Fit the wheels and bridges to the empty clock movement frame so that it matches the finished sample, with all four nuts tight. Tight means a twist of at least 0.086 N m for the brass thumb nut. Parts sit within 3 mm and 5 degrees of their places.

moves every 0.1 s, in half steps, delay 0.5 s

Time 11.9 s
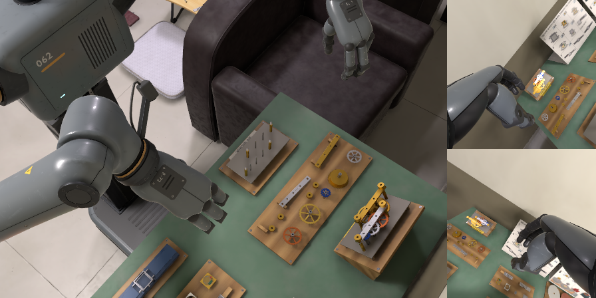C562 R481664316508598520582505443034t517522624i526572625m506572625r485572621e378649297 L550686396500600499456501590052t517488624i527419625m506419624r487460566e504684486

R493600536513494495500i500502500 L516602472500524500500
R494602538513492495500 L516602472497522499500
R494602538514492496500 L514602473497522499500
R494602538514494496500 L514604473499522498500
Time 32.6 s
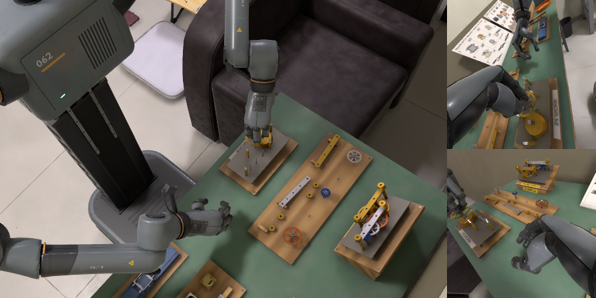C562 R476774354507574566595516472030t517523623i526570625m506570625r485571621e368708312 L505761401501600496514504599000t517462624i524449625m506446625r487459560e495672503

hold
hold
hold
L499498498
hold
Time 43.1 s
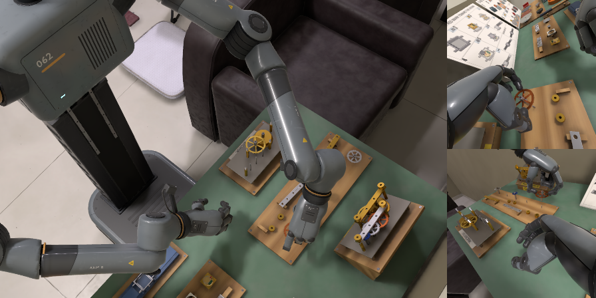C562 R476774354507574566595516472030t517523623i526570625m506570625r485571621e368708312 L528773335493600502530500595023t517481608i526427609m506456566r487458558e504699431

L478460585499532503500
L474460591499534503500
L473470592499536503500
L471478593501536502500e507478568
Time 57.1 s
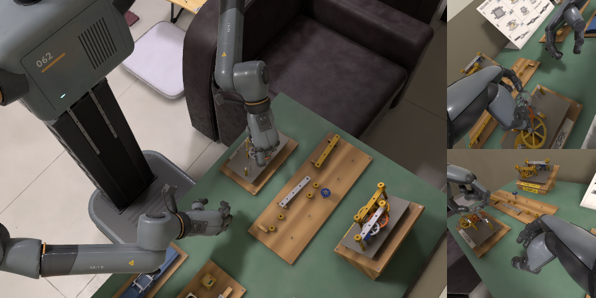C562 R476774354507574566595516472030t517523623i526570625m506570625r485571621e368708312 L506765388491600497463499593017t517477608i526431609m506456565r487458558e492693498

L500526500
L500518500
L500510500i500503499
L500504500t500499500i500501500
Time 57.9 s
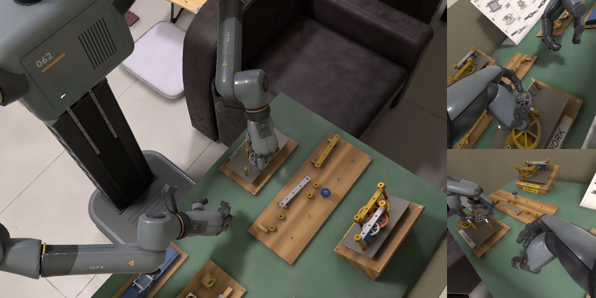C562 R476774354507574566595516472030t517523623i526570625m506570625r485571621e368708312 L506774388491600497463499593017t517477608i526431609m506456565r487458558e490698496

Lt500505500i501495500m500500502r500501501
Lm500500505r500501504
Lt500503499i500498500m500500506r500501505
Lt500500499m500500506r500501505
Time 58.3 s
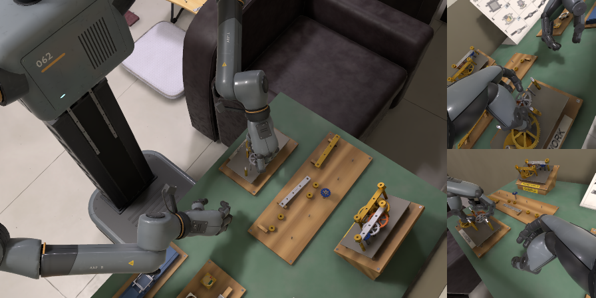C562 R476774354507574566595516472030t517523623i526570625m506570625r485571621e368708312 L506774388491600497463499593019t517479608i526430609m506456565r487458558e490698496

Lm500500505r500501505
Lt500499500
Lm500500502
hold
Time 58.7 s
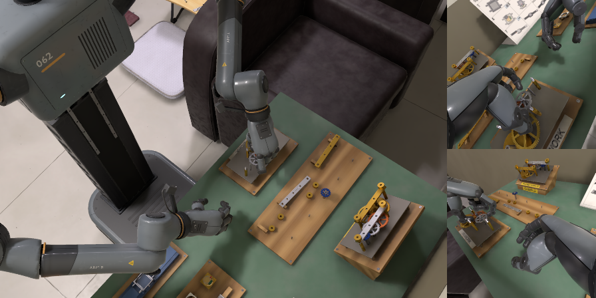C562 R476774354507574566595516472030t517523623i526570625m506570625r485571621e368708312 L506774388491600497463499593026t517483608i527425609m506456568r487459561e490698496

hold
L500486500
L500468500
L500448500e515464510
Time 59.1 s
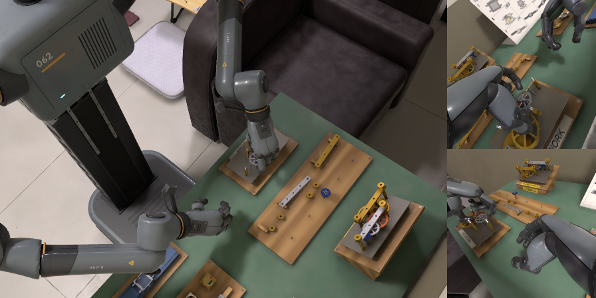C562 R476774354507574566595516472030t517523623i526570625m506570625r485571621e368708312 L506774388491600497463499593026t517483607i527425609m506456575r487460566e490698496

L503438498500498500500t500497500i500503500e518458508
L524448486500494500500t500495500i499505500
L550466471500490500500
L575482458500484500500t500499500i500502499
L590496452500480500500t501492498i500508497m500500498r500500498
L593508448500480500500t500499500i500501500m500500501r500500501
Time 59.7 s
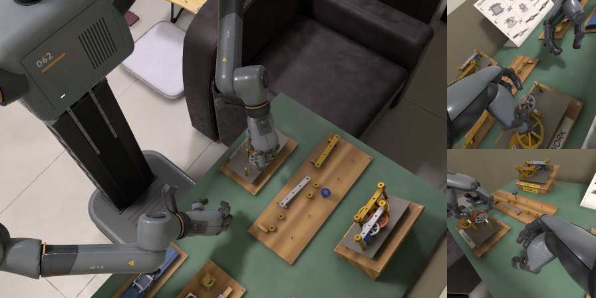C562 R476774354507574566595516472030t517523623i526570625m506570625r485571621e368708312 L507768388492600497463500593026t517483607i527425609m506456575r487460566e492694497

L591516449502480499500t500496499i499505499m500500499r500500499
L590528452501480497500t499503501i500496502m500500501r500500501
L587538454501480497500t500502501i500497501
L579544456501480497500
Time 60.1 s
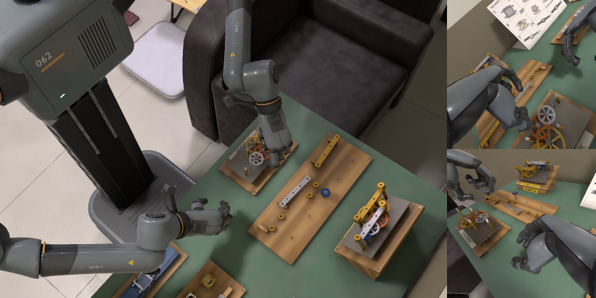C562 R476774354507574566595516472030t517523623i526570625m506570625r485571621e368708312 L516760383492600497456500590019t517478607i526430609m506456575r487460566e496692493

L568544462499482498500
L544538477499488498500
L522530490
L505518497
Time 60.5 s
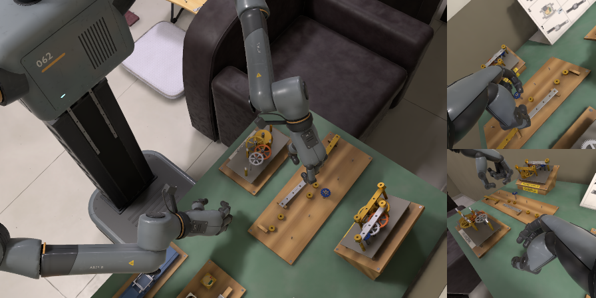C562 R476774354507574566595516472030t517523623i526570625m506570625r485571621e368708312 L536763372492600496443499582013t517475607i526434608m506456574r487460566e501700478

hold
hold
L500500500
hold
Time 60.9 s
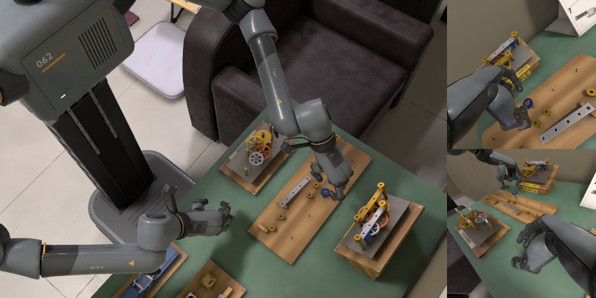C562 R476774354507574566595516472030t517523623i526570625m506570625r485571621e368708312 L551772364493600496434498575017t517477608i526430609m506456575r487460566e501705464

L501508502500498500500
L501516502
L498522501
L500522500
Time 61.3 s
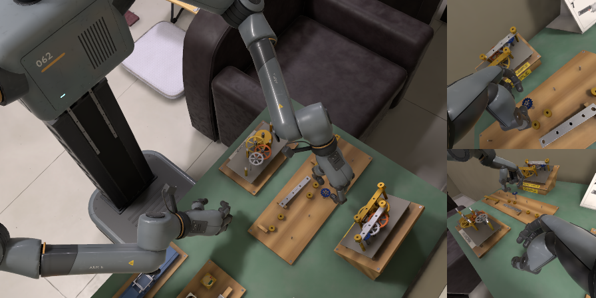C562 R476774354507574566595516472030t517523623i526570625m506570625r485571621e368708312 L551775364494600496433499574017t517477608i526430609m506456575r487460566e501706463

L500518500
L500512500
hold
L500502500
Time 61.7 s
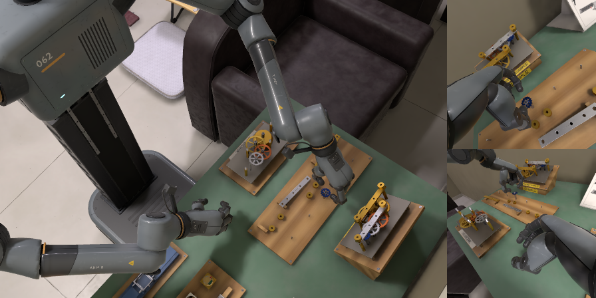C562 R476774354507574566595516472030t517523623i526570625m506570625r485571621e368708312 L552776364494600496433499574017t517477608i526430609m506456575r487460566e500707462

Lt500497500i500503500
Lt500491500i499508500
Lt500488500i499512500
Li499508500
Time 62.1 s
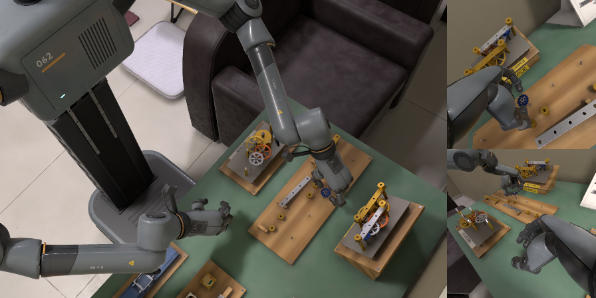C562 R476774354507574566595516472030t517523623i526570625m506570625r485571621e368708312 L552780364494600496433499574017t517477608i526430609m506456575r487460566e499709461

Lt500504499i500501499
Lt501502498i500502497m500500498r500500498
Lt501501498m500500497r500500497
Lt501498499i500503499
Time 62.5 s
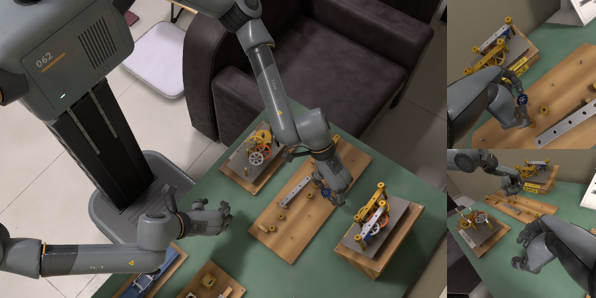C562 R476774354507574566595516472030t517523623i526570625m506570625r485571621e368708312 L552781364494600496433499574010t517472608i526435609m506456575r487460566e499709461

Lm500500497r500500497
Lm500500497r500500497
Lt500497500i500504499m500500497
Lt500497499m500500497r500500497
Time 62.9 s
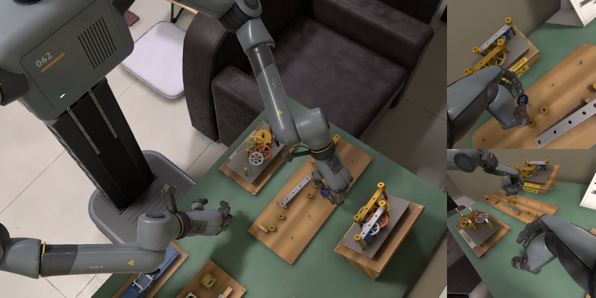C562 R476774354507574566595516472030t517523623i526570625m506570625r485571621e368708312 L552780364494600496433499574009t517473607i525439608m506456574r487460565e499709461

L500496500e505494501
L500492500m500500497r500499498e506492503
L500486500
L500482500
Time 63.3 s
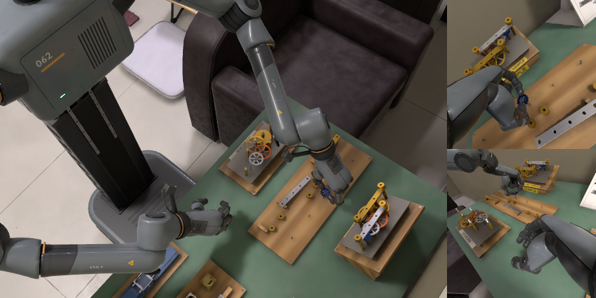C562 R476774354507574566595516472030t517523623i526570625m506570625r485571621e368708312 L552780364494600496433499574008t518472607i525438609m506456570r487460562e499709461

L500474500
L500466500
L500466500
L500472500
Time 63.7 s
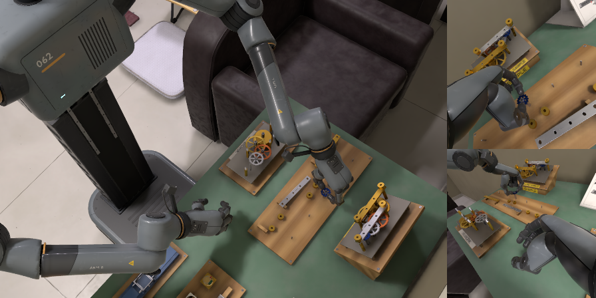C562 R476774354507574566595516472030t517523623i526570625m506570625r485571621e368708312 L552779364494600496433499574008t517472608i525439609m506456566r487459559e500708461

hold
L500494500
hold
hold
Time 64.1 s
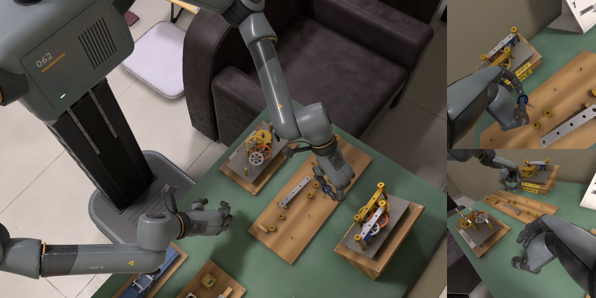C562 R476774354507574566595516472030t517523623i526570625m506570625r485571621e368708312 L552773364494600496433499574008t517472608i525439609m506456566r487459559e501706463

L490494503
L477484509
L459472517502498499500
L442460524
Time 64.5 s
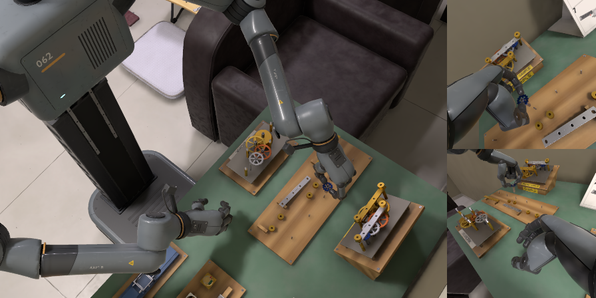C562 R476774354507574566595516472030t517523623i526570625m506570625r485571621e368708312 L552771364494600496433499574008t517472608i525439609m506456566r487459559e502705464

L431458529500498500500
L427460529500496500500
L422468529e486490548
L419476531501498502500e483490547
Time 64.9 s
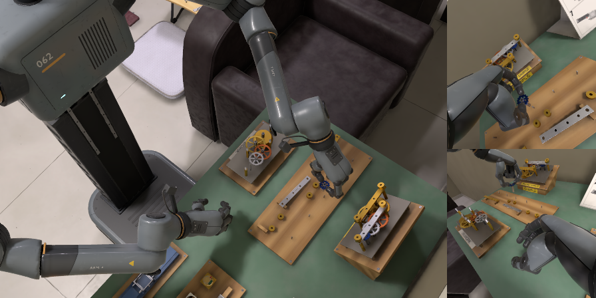C562 R476774354507574566595516472030t517523623i526570625m506570625r485571621e368708312 L549768365494600496432499574008t517472608i525439609m506456566r487459559e502705466

L417488532501498502500e478496545
L415496533501496502500e475502540
L416500535
L419504531500498500500
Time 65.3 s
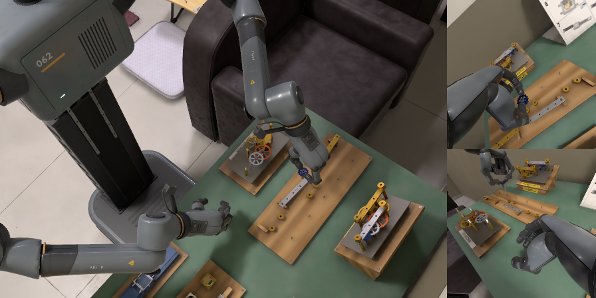C562 R476774354507574566595516472030t517523623i526570625m506570625r485571621e368708312 L534759371495600496431500572008t517472608i525439609m506456566r487459559e499703477

L433510525500498500500
L453518518
L476524510
L490526503
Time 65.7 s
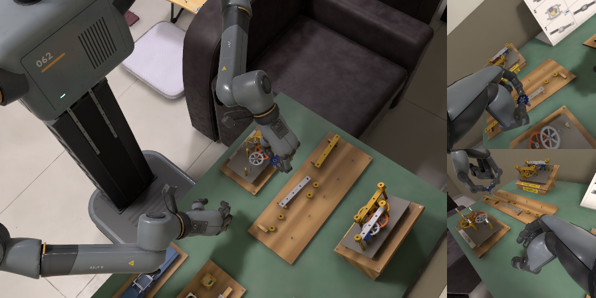C562 R476774354507574566595516472030t517523623i526570625m506570625r485571621e368708312 L516757378494600496429499570008t517472608i525439609m506456566r487459559e494703486

L497516499
hold
hold
hold
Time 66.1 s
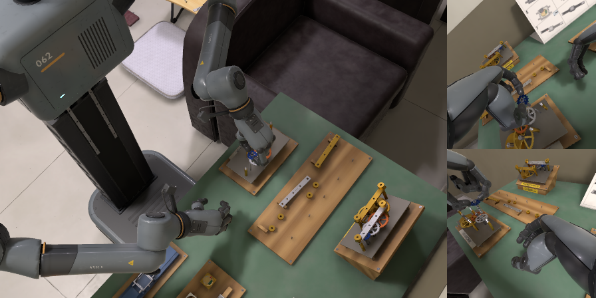C562 R476774354507574566595516472030t517523623i526570625m506570625r485571621e368708312 L503759383495600496428499570008t517472608i525439609m506456566r487459559e488705492

L501502502499498503500
L503504501499498505500
L501506502
L500504500
L500506500
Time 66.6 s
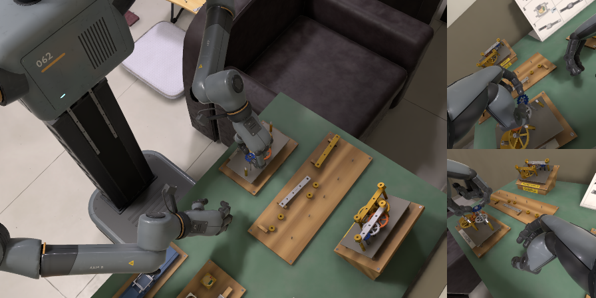C562 R476774354507574566595516472030t517523623i526570625m506570625r485571621e368708312 L502762383494600496428499570008t517472608i525439609m506456566r487459559e486706492

L500506500t501498499i500505497m500499499r500499499
hold
L500502500
hold
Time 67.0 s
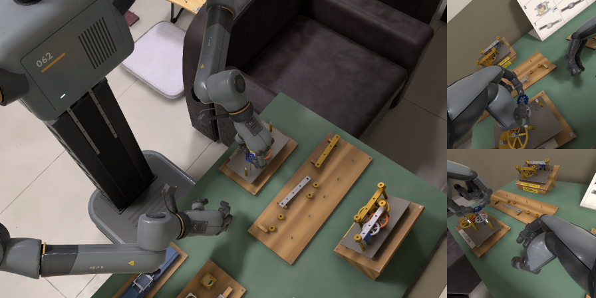C562 R476774354507574566595516472030t517523623i526570625m506570625r485571621e368708312 L502763383492600495428497569008t517472608i525439609m506456566r487459559e486706493

hold
L500508500
L500518500
L500524500
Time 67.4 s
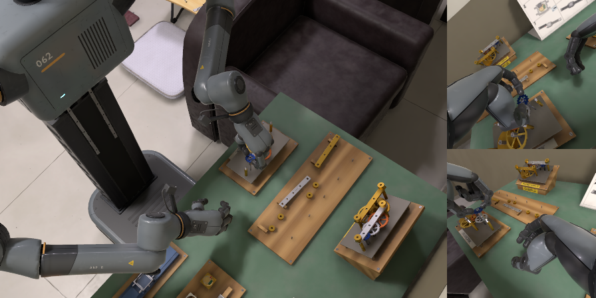C562 R476774354507574566595516472030t517523623i526570625m506570625r485571621e368708312 L502764383492600495428497569008t517472608i525439609m506455565r487458558e486706493

L500526500
L500528500
L500526500
L500520500
L500514500i500503498
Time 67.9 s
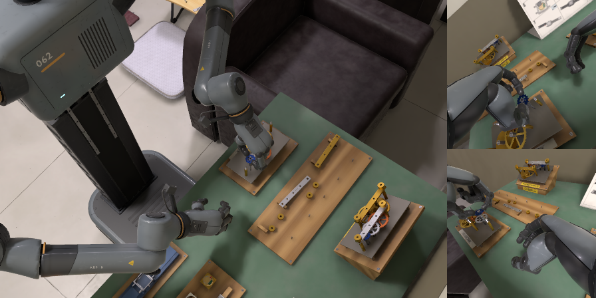C562 R476774354507574566595516472030t517523623i526570625m506570625r485571621e368708312 L502766383492600495428497569008t517472608i525439609m506455565r487458558e485707492

Lt500499500i500501500
Lt500501500i500499500
Lt500502500
Lt500503500i500498500
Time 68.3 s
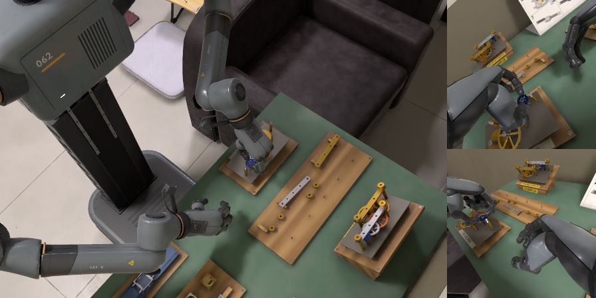C562 R476774354507574566595516472030t517523623i526570625m506570625r485571621e368708312 L502772383492600495428497569008t517472608i525439609m506455565r487458558e484709492

Lt500503500i500497500
Li500495500m500500502r500501501
Lm500501505r500501505
Lm500500506r500501505
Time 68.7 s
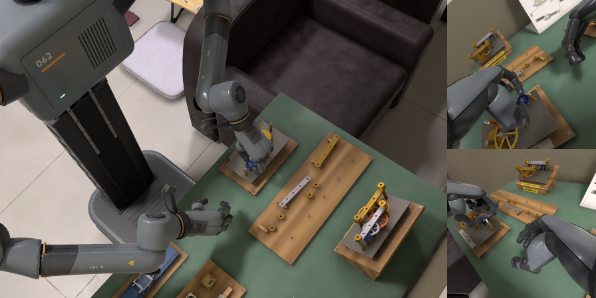C562 R476774354507574566595516472030t517523623i526570625m506570625r485571621e368708312 L502774383492600495428497569009t517472608i525439609m506455565r487458558e483710492

Li500499500m500500506r500501506
Lm500500505r500501504
Lr500501503
Lm500500502r500500502
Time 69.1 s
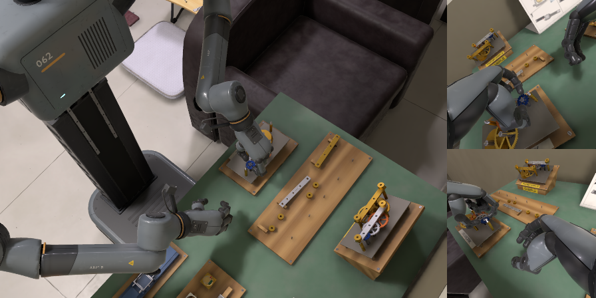C562 R476774354507574566595516472030t517523623i526570625m506570625r485571621e368708312 L502774383492600495428497569014t517475608i526435609m506455565r487458558e483710492

L500498500m500500501
L500486500
L500472500e514484504
L500452500
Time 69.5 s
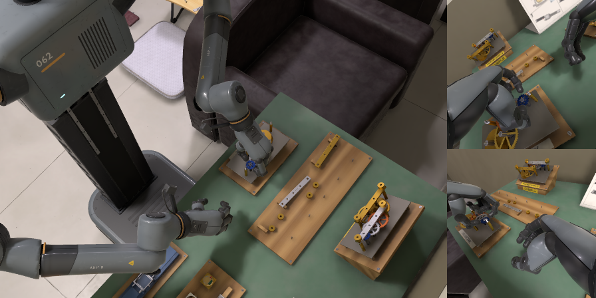C562 R476774354507574566595516472030t517523623i526570625m506570625r485571621e368708312 L502774383492600495428497569015t517476608i526433609m506456572r487460565e483710492

L504440500t500499500
L527450507500496500500t501497499i500503499r500500499
L553468515502492499500t500498500i500501500r500501500
L579484524503490498500t501496499i500503499m500500499r500500499
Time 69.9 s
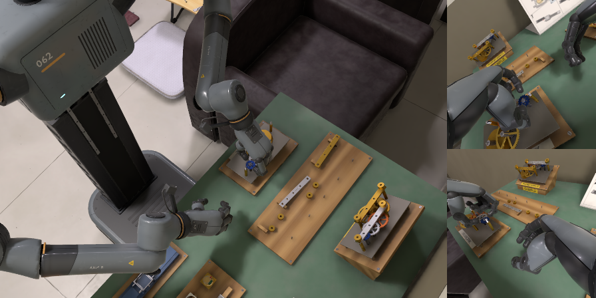C562 R476774354507574566595516472030t517523623i526570625m506570625r485571621e368708312 L502772383492600495428497569015t517476608i526433609m506456574r487460567e483710492

L594494526502488496500t500500501i500499500m500500501r500500501
L599504528502486496500
L599510528502486496500i500499501m500500501e515482498
L594520526502486496500t500501500e514492492
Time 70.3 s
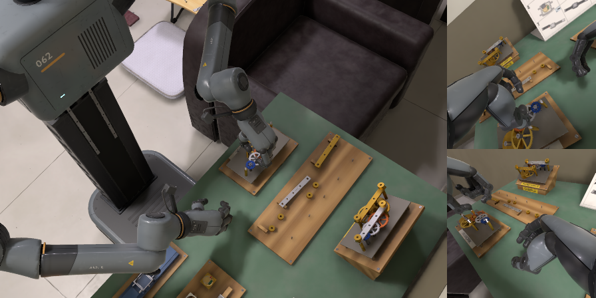C562 R476774354507574566595516472030t517523623i526570625m506570625r485571621e368708312 L506761384492600495426498568013t517474607i526434608m506456575r487460566e487705493

L592532527502484496500e508504486
L587544526502484496500e505516481
L586550524503486494500e504520475
L578552522504488495500
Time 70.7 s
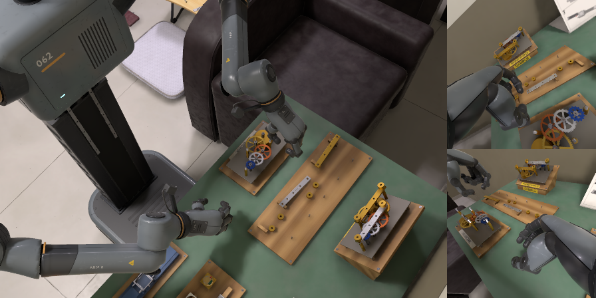C562 R476774354507574566595516472030t517523623i526570625m506570625r485571621e368708312 L526761390495600496420498560012t517473608i526434608m506456575r487460567e490700494

L567550519502488496500
L542542513501492497500
L519530505
L505516501
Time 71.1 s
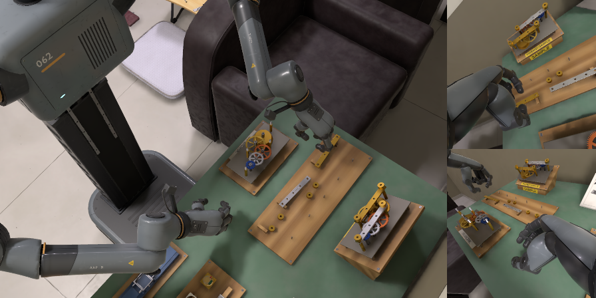C562 R476774354507574566595516472030t517523623i526570625m506570625r485571621e368708312 L546768396497600498414499551012t517474608i526434609m506456575r487460567e493700491

hold
hold
hold
L500508500
